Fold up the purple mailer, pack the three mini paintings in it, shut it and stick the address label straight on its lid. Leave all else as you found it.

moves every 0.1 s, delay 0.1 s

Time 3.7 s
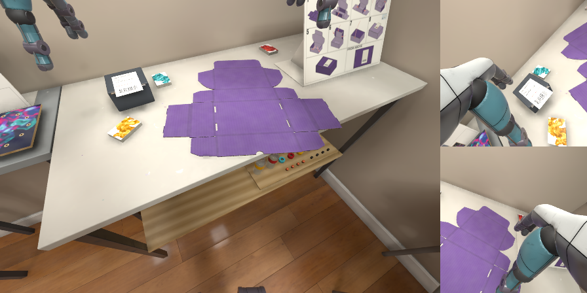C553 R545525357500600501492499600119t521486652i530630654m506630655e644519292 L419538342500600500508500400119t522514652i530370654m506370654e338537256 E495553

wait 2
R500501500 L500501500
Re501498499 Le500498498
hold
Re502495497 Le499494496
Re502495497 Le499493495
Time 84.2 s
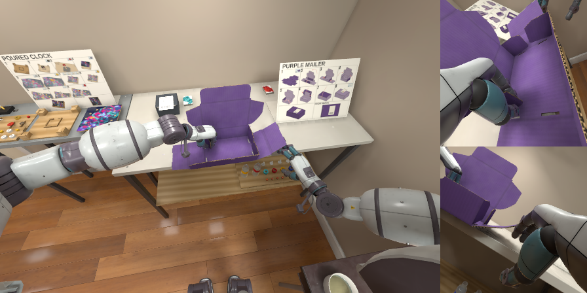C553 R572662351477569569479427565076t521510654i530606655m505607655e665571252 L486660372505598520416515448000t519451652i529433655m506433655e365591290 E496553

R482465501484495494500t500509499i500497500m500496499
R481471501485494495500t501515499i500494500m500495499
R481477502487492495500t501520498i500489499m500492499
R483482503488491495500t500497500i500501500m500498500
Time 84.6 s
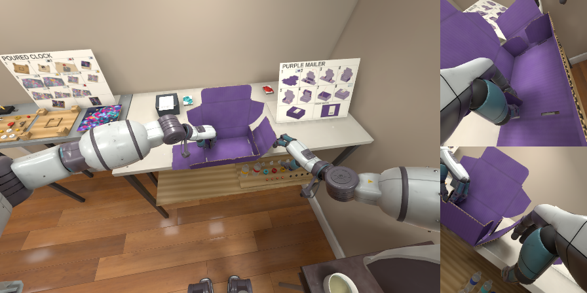C553 R564646351480585548466448579060t522520653i529599655m506603654e668559250 L486660372505598520416515448000t520450652i529433655m506433655e365591290 E496553

R483485503489490495500m500500501
R484487503490490495500i501508501
R486489504490490495500t500496500i501503500m500500501
R491492505491489495500m500499500
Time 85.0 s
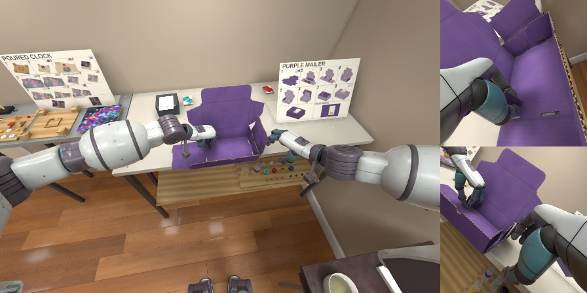C553 R557640351482593532452463580066t521515653i530602655m505601655e668556253 L486660372505598520416515448000t520450652i529433655m506433655e365591290 E496553

R496494506492489495500t500502500
R502497507493488496500t500502500i500499500e498488512
R506499507495487497500t500506500i500497500m500498500
R509500508497487497500t500509500i500495500m500497500
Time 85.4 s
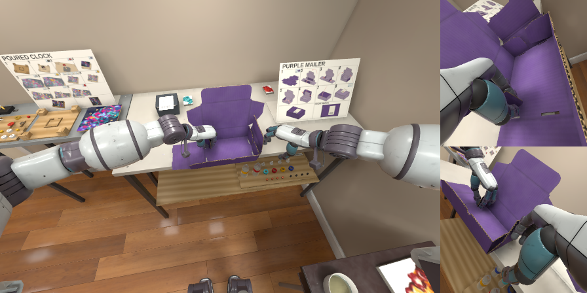C553 R556638353484597520439474575064t522516653i530601655m506600655e667553259 L486660372505598520416515448000t520450652i529433655m506433655e365591290 E496553

R510503508497487498500t500513499i500492499m500495499
R510502509497487498500t500498500i500499500m500499500
R510502509497488498500t500495500i500501500m500499500
R510503510497487498500
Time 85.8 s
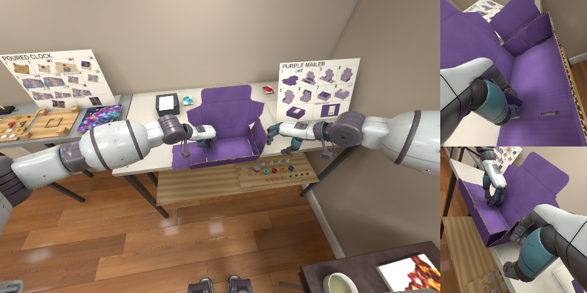C553 R561638356484598513423480561051t522524653i530595654m506597654e666549262 L486660372505598520416515448000t520450652i529433655m506433655e365592290 E496553

R509504513498485499500
R509504515499484501500t500500501
R509505518500483502500t500501500i500499500m500499500
R508506521501481503500t500502500i500498500m500498500
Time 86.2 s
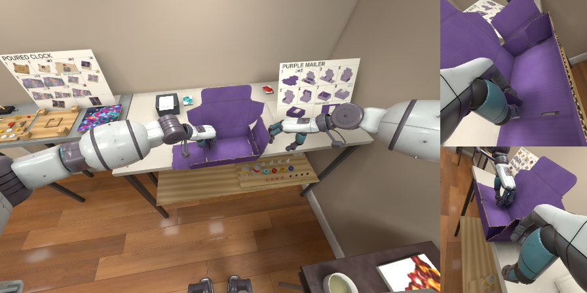C553 R565640361483598508412481543057t522519653i530597654m506597654e665550267 L486660372505598520416515448000t519450652i529433655m506433655e365592290 E496553

R506506523501481503500t500504500m500499500
R504505524501481503500t500507500i500496500m500498500
R502504525503481504500t500511499i500494500m500497500
R500504525504481505500t500506499i500496500
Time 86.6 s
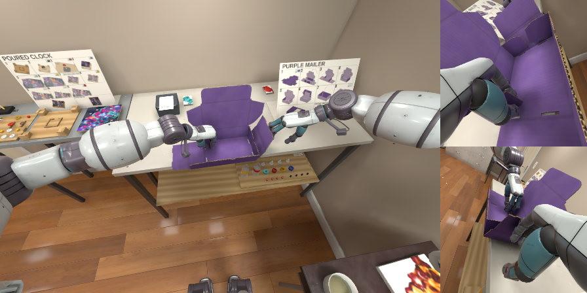C553 R567641369477597505405477520051t522523653i530594654m506595654e660556277 L486660372505598520416515448000t520450652i529433655m506433655e365591290 E496553

R498505525504481505500t500496500i500501500m501500500
R497504524504483504500m500501500
R497503515502490502500
R499502505m500501500
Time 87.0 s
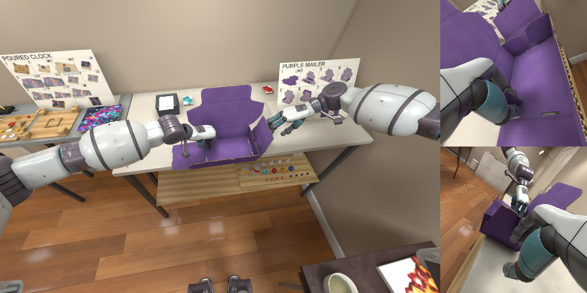C553 R567642380468595504405469492047t522525653i530592655m506593654e651563289 L486660372505598520416515448000t520450652i529433655m506433655e365591290 E496553

R500501500500500499500
Rt500499500
R497500502
R486495509500497499500
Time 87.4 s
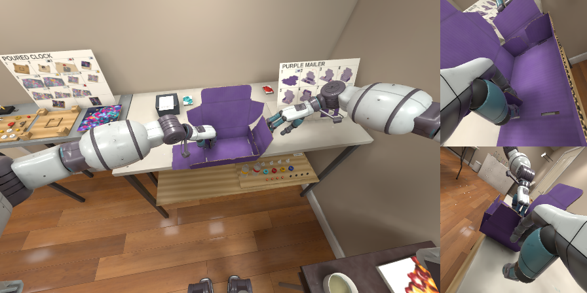C553 R566642381468595503406469489050t522523653i530593655m506594654e650564291 L486660372505598520416515448000t519450652i529433655m506433655e365592290 E496553

R475491513500495500500
R467491508500496500500m499501500e487499519
R465494500500499501500e491498513
R464496496500500502500
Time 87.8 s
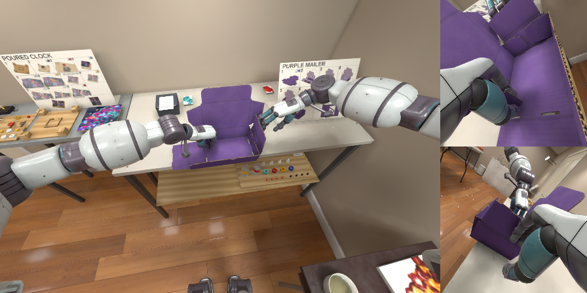C553 R556639383468595502406468484051t521522653i530593655m506594654e646564296 L486660372505598520416515448000t520450652i529433655m506433655e365591289 E496553

R465501495499500504500
R468511496499499507500m500501501
R471519496498499511500t500502500i500498500m500499501
R480523498498499515500t500503500m501498500
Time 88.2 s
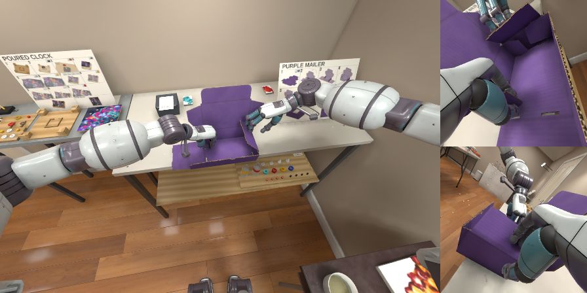C553 R541641382461592500409461484049t521522653i530589654m505594655e642567300 L486660373505598520416515448000t519450652i529433655m506433655e365591290 E496553

R488524499498499514500t500506499i500501500m501497499e489538496
R494519499500500502500t500506499i500499500m500497499e494523496
R495512499502501488500t500504500i500498500m500498500e500502499
R497506500503502481500t500503500m500498500
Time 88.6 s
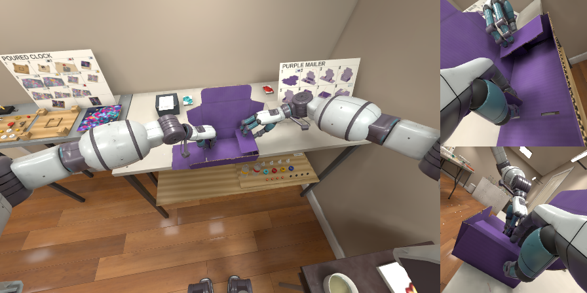C553 R536647381451587498414452484042t522528652i530590654m506591654e638580300 L485660372505598520416515448000t520450652i529433655m506433655e365592290 E496553

R497508500503502480500t500501500m500499500
R497508500503501480500
R498511500503501479500t500499500i500499500
R498517500503501478500t500501500i500498500
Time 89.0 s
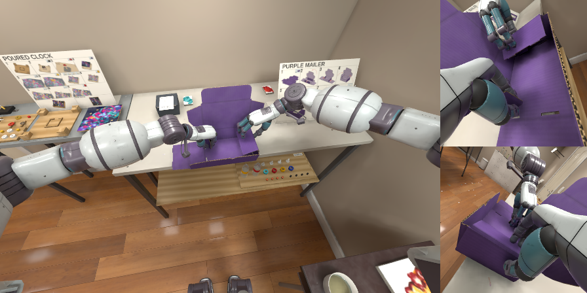C553 R535648381476597503404477484041t522530652i530590654m506591653e638573303 L486660373505598520416515448000t519450652i529433655m506433655e365592290 E496553

R499522500503501479500t500501500e490481518
R502523500502501485500
R506524501
hold
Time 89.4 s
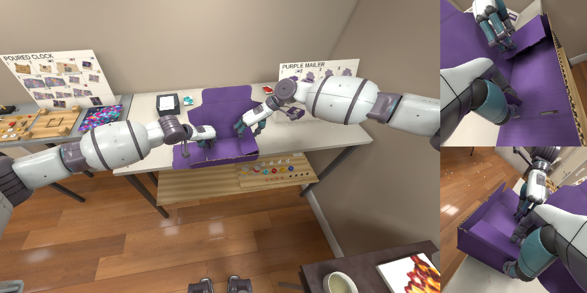C553 R534647382494600507401495485042t522527653i530591654m506588651e637565309 L486661373506598520416516448000t519450651i529433655m506432655e366592291 E496553

hold
R508522502498500500500
R510518502497499507500
R510514502497499511500
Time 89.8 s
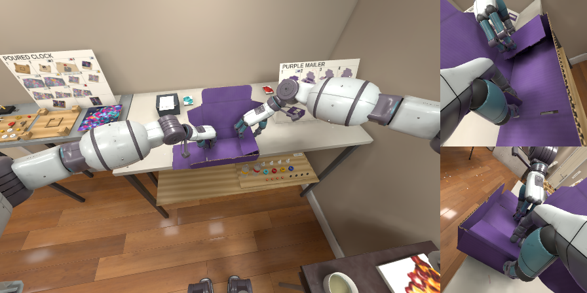C553 R534648381488599505402489485042t522528653i530591654m506589651e637566308 L486660373506598520416515448000t519450651i529433655m506432655e366592291 E496553

R509510502498499512500
R508506502498499512500
R506502502497499513500e500514492
R505499503497499515500t500499500i500498500e499514494
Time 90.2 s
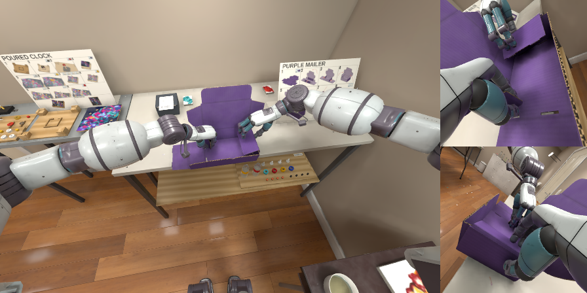C553 R536648380467595502407468484041t522530653i530591654m506592654e639574301 L486660372505598520416515448000t519450652i529433655m506432655e365591290 E496553

R505496503498499514500t500496500i500499500m500500501
R506492502t499493500i500503500m500503500
R508485503500500498500m500503500
R511482503501500493500t500496501i500503500m500503500
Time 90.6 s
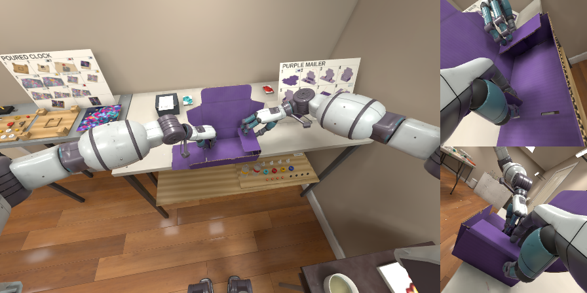C553 R537645380453588499413454484045t522526653i530591654m506592655e639578298 L485660372505598520416515448000t519451652i529433655m506432655e365591289 E496553

R512484502500501492500i500502500m500501500
R509491501500501495500
R504498501
hold
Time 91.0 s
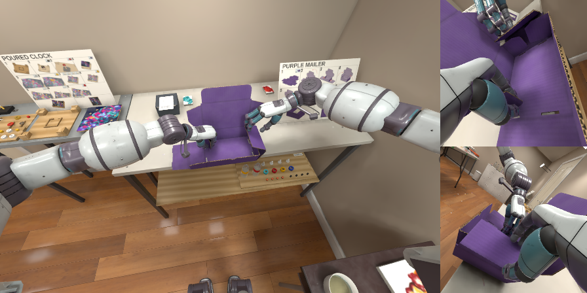C553 R542638382462592501409462484051t521522654i530594654m506594654e643572298 L486660372505598520416515448000t519451652i529433655m506432655e365591290 E496553

hold
hold
hold
R500504501i500499500
hold
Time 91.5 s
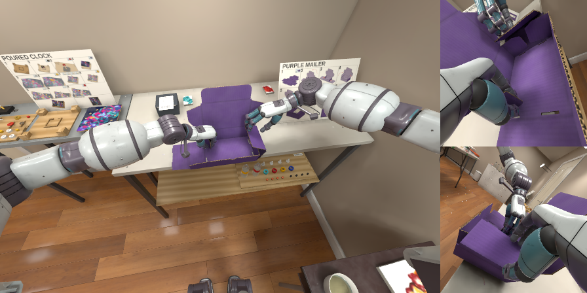C553 R542638382462592501409462484052t521522654i530594654m506594654e643572298 L486660372505598520416515448000t519451652i529433655m506432655e365591290 E496553

hold
R499502500
hold
hold
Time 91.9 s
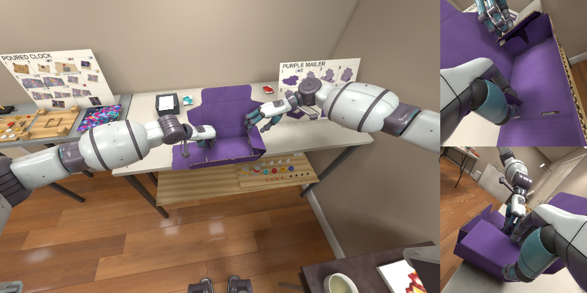C553 R542638381462592501409462484051t521522654i530593654m506594654e642572298 L486660372505598520416515448000t519451652i529433655m506432655e365591290 E496553

R499503501i500500501
R492509500500500498500e496498505
R486516499t500502499i500499500m500499500
R487517499499499504500t500502500
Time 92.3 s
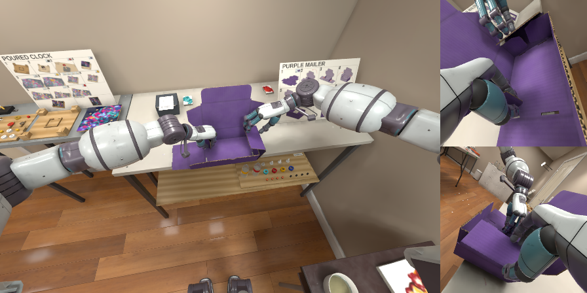C553 R540641381463593501408464484051t521522654i530594655m506594654e642572299 L485660372505598520416515448000t519451652i529433655m506432655e365591290 E496553

R493518499498499512500t500501500i500497499
R498515501498500513500t500502500
R500513501499500508500t500506499i500495499m500499499
R498511500500500497500
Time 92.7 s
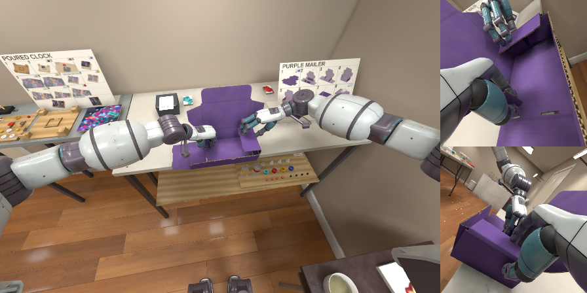C553 R536646381451587499414451484050t521523653i530593655m506595654e639580299 L486660372505598520416515448000t519450652i529433655m506432655e365591290 E496553

R497510500502500488500e501486507
R497510500503501482500m500496500
R497507500503501481500
R497504500503501481500t500503500m500498501
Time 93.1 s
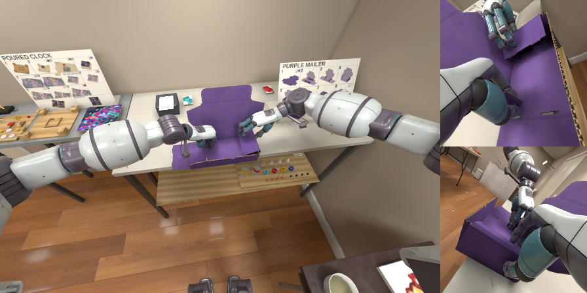C553 R536649380463593501408464484044t521527653i530590654m506593654e639576301 L486660372505598520416515448000t519450652i529433655m506432655e365591290 E496553

R497506500503501481500i500497500m500498500
R496508500503501481500t500502500i500497500e492478516
R497510500502501483500t500502500i500496500m500498500e490480516
R499508501501501489500
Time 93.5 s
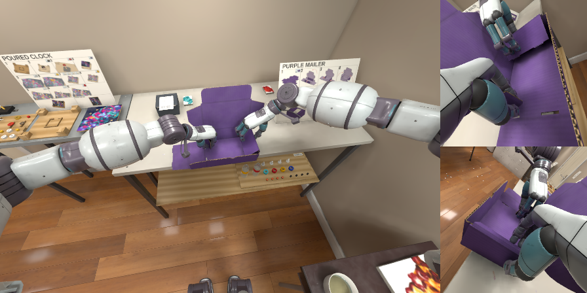C553 R535652381493600506401493485039t522530653i530588654m506591654e637568307 L486660372505598520416515448000t519450652i529433655m506432655e365592290 E496553

hold
hold
R503506501500500499500
hold
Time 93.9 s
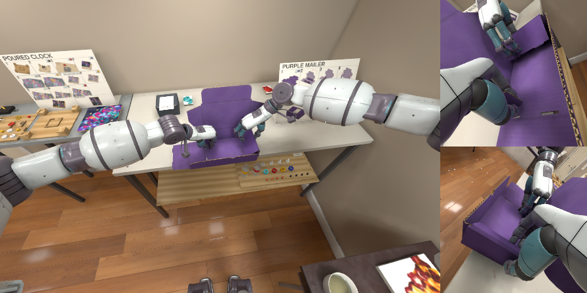C553 R535652381498600506401499486039t521530653i530588654m506590654e635564310 L486660373505598520416515448000t519450652i529433655m506432655e365592290 E496553

hold
R503514501500500498500
R504521501
R505523501
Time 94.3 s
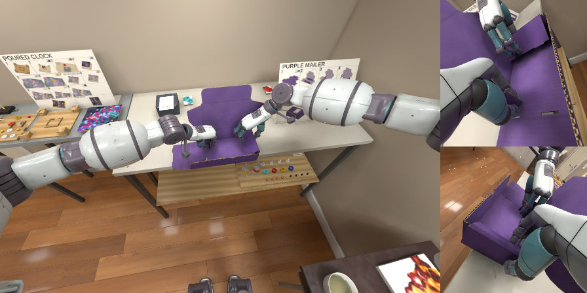C553 R534654381499600507401500486040t521529653i530589654m506591654e635565310 L486660373505598520416515448000t519450652i529433655m506432655e365592290 E496553

R507521502500500499500
R509521502
R509519502499500499500
R509519502499500498500
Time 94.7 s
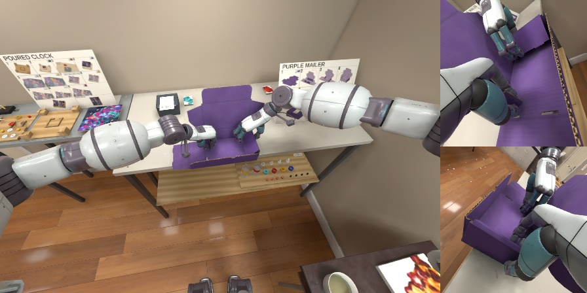C553 R535656381497600507401498485043t521529653i530592654m506592654e635567310 L486661373506598520416515448000t519450652i529433655m506432655e366592291 E496553

R509519502
R509519503
R510518503
R510518503
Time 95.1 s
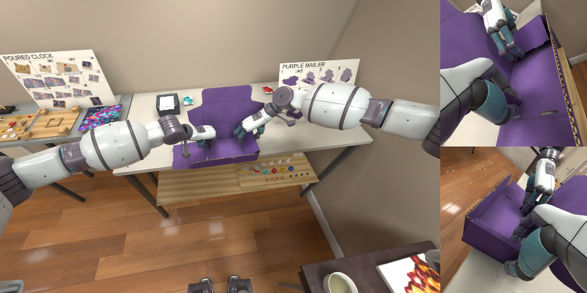C553 R535656381495600507401496485043t521529653i530593654m506592654e635568310 L486661373506598520416515448000t519450652i529433655m506432655e366592291 E496553

hold
R510518503
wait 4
R510515503499500499500 Lt504491497i500511496
R510512503499500502500 Lt504492497m500506497
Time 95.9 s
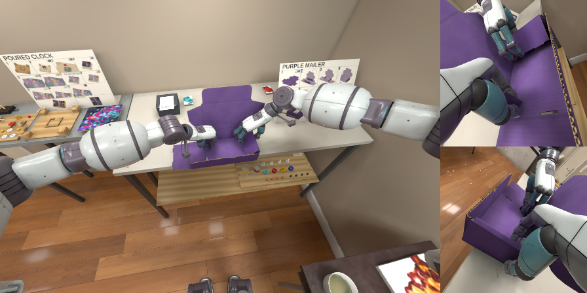C553 R535656381495600507401496485043t521530653i530594654m506593654e635568309 L486661373506598520416515448000t519450652i529433655m506432655e366592291 E496553

R510509503499500503500 Lt504493498i500510496
R509506502498500504500e503502496 Lt503494498
R508503502498500505500 Li500509497m500505498
R506500502499500505500 Lt502496499i500507498m500504499
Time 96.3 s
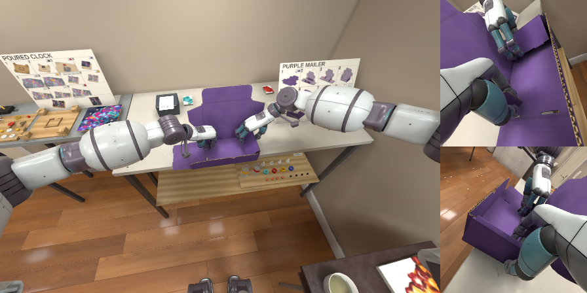C553 R536656381487599505402488484044t522531653i530595655m505595655e636570306 L486660372506598520416515448000t519450651i529433655m506432655e365592290 E496553

R505500501 L498509500t501498500i500502500m500501500
R504501501 L497507499t500501500i499500500m500500499
R503502501499501500500t500496500i500495499 L497505500i500499499m500499499
Rt500496501m500496499 L498503500t500499500i500501499m500502499
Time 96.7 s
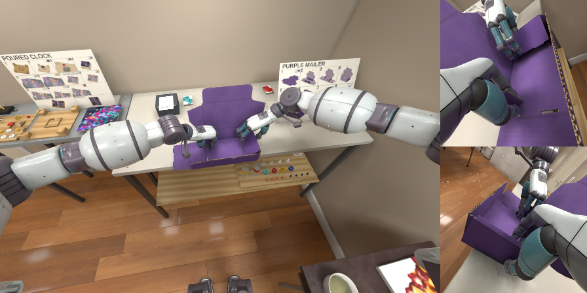C553 R536655381483598504403484484041t522531653i530592655m505593655e637571305 L486660372506598520416515449000t520450651i530432656m506430656e365591290 E496553

Rt500496501i500496500m500496500 L499501500t500499500m500502500
Rm500496499 L499497499t500501500i500498500m500500499
Rt500500499i500496500 L498482496t500506500i500494500m501496499
Rt500501500 L498465493500501500500t502510500i500490500m501492499e491481502
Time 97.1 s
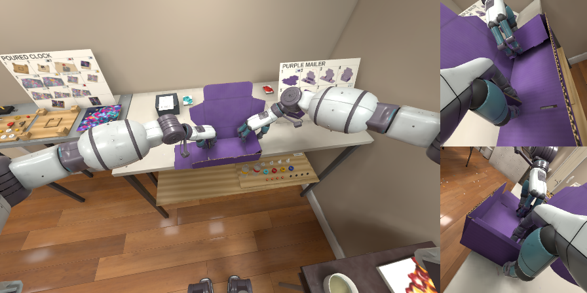C553 R537655381483598504403483485043t521526654i530590655m506589655e637571304 L485659371505598519416515448002t519453652i530432655m505428656e364591289 E496553

Rm501499500 L502456490500504501500t503512500i500492500m501493498
Rt500503500 L510457485500508501500t502507501i500496500m500497499
L522468479500510501500t501501501m500501500
Rt500504499 L533478475500511501500t500497501
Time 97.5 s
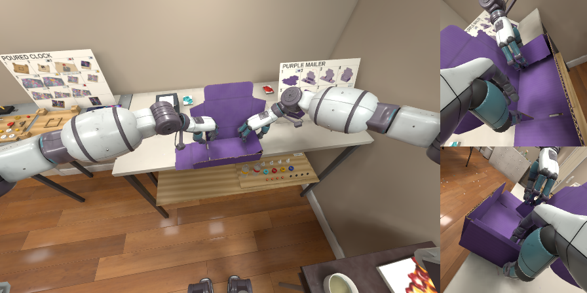C553 R537655381483598504403483485043t521525654i530588655m506588654e637571304 L487642367505598520413515454022t521464652i530423655m506421654e361582291 E496553

L540484471499511501500
Rt501504499m499500500 L542484471500510501500e520497522
Ri500499500 L543485470500510501500
Rt501504500 L540486471500510501500
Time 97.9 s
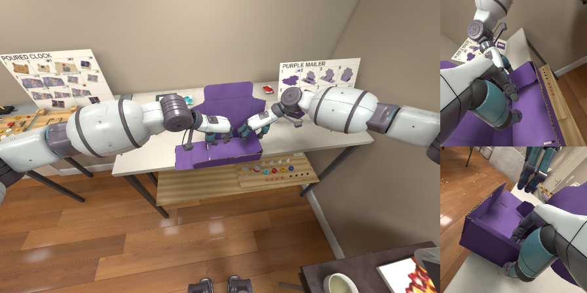C553 R537655381483598504403483485042t521526653i530588655m506588654e637571304 L500634357507598520407514466018t521462653i530423655m506423655e367580298 E496553

Rm500501501 L525492481
Rt501504500 L509498494500502500500
Ri500499499m500501500 L500501500
hold
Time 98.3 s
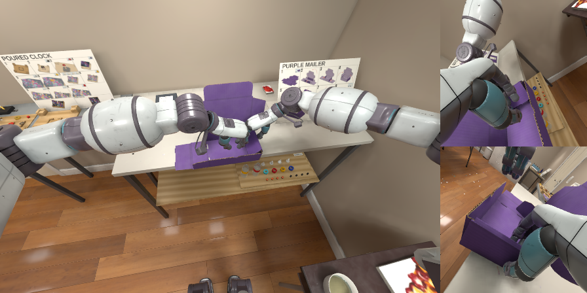C553 R537655381482598504403483485042t521526653i530589655m506589655e637571304 L513629348507598520404512476018t521461653i530423655m506423655e373580304 E496553

hold
R500502500
Rt501504500
Rm500499500 L500502499
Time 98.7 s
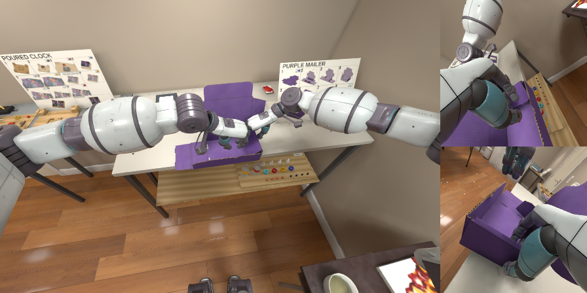C553 R537655381483598504403483485043t521527653i530590654m506590654e637571304 L513629348508598520404512477018t521461653i530423655m506423655e373580304 E496553

Ri500498500
hold
hold
Rt501503499i500498500 L492500500495495495500t500502500i500498500m500498500
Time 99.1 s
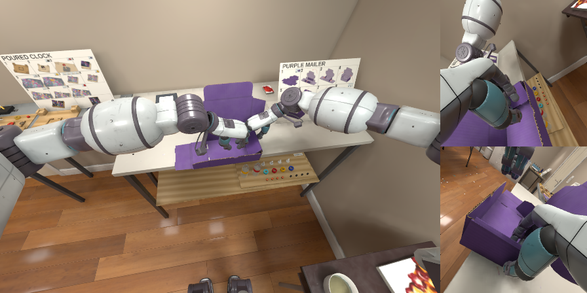C553 R537655381483598504403483485042t521527654i530590654m506590655e637571304 L513629347508598520404512477018t521461653i530423655m506423655e373580304 E496553

L485500500491490491500
Rm501498500 L481500500490488489500t500504500i500496500m500496500
L481500499491488488500t500501500i500499500m500499500
Ri500498500 L482500499491487488500t500504500i500496500m500496500
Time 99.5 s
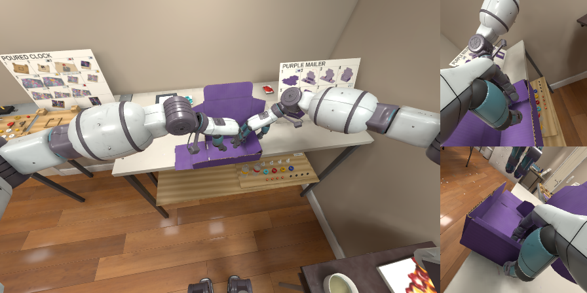C553 R537655381483598504403483485042t522527653i530589655m506589655e637571304 L508628347518598510410521462023t521464653i530420655m506420655e367583297 E496553

L482500498490487489500t500501500i500499500m500499500
L482500498490488489500t500505500i500496500m500496500
Rt500503500m499499499 L482500499490488488500t500501500i500499500m500499500
L482501499490488488500t500504500i500496500m500496500
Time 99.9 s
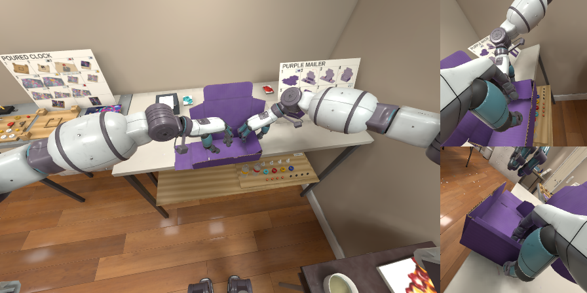C553 R537655381482598504403483485041t522527653i530589655m506589655e637571304 L500628346533594501423527442029t521467653i530417655m506417655e358586285 E496553

L482501499491487489500t500501500i500499500m500499500
L483501498491487489500t500504500i500496500m500496500
L483502498490488489500t500501500i500499500m500499500e486502474
L483502499490488489500t500504500i500496500m500496500e487501475
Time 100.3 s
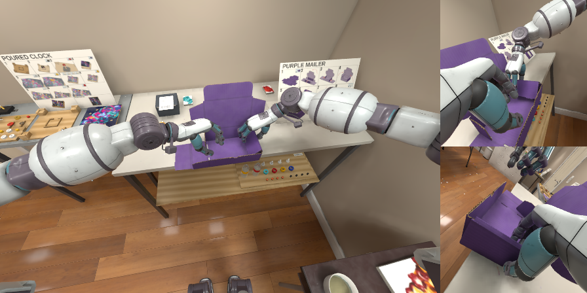C553 R537655381483598504403483485041t521527653i530589655m506589654e637571304 L494628345547588496438530427033t521469653i530415655m506415655e352589273 E496553

L484502499491487488500t500501500i500499500m500499500
L485503499491487488500t501504500i500496500m500496500
L485504500490488489500t501501500i500499500m500499500
Rm500500501 L485504501490488489500t500504500i500496500m500496500
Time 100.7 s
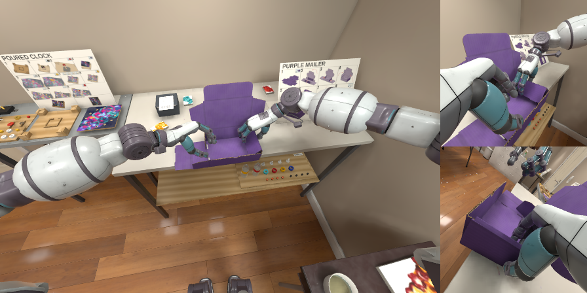C553 R537655381483598504403483485041t521527653i530589655m505589654e637571304 L488628345562578494458527413039t521472653i530412655m506412655e347590262 E496553

Rt500502500 L485505501491487489500t500501500i500499500m500499500
L484506501491487489500t500505500i500496500m500496500
Rm501500500 L483508502490488489500t500501500i500499500m500500499
L484509504490488489500t500504500i500496500m500496500
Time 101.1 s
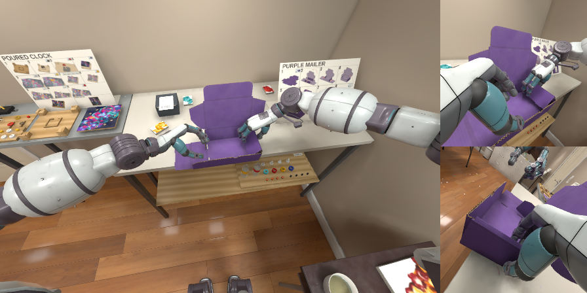C553 R537655381482598504403483485042t521527653i530589655m505589655e637571304 L482629345575566496479519404045t521474653i530409655m506409655e345594252 E496553

Ri499498500 L487509505491488490500t500501500i500499500m500499500
L493506503495493494500t500504500i500496500m500496500
Lt500507500i500494500m500494500
L501500501t500510500i500491500m500491500
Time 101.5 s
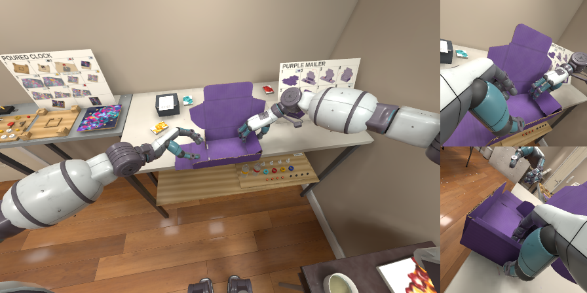C553 R537655381483598504403483485042t521527653i529589655m506589655e637571304 L477632347583555500495508400051t521477653i530406655m506406655e345599244 E496553

Rt501502499
R500500500i501499499m499499499 L499500500
L499500500t500499500i500501500m500501500
L498502501498498498500t500501500i500499500m500498500
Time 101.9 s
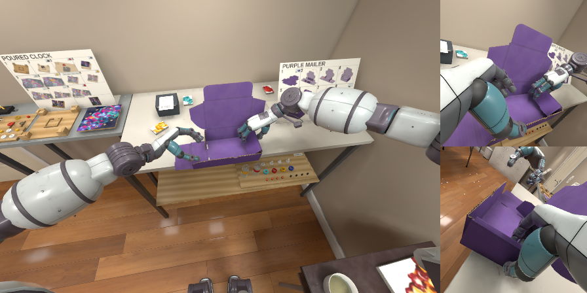C553 R537655380483598504403483485042t521527653i529589655m506589655e637571304 L477632347583555501495508400069t521487653i530397655m506398655e345599244 E496553

L495505503496494495500t500499500i500501500m500501500
L492507503494492493500t500503500i500497500m500497500
R500500500i500498500 L491508503494491492500t500501500i500500499m499500500
L491508504494491492500t500503500i500497500m500497500
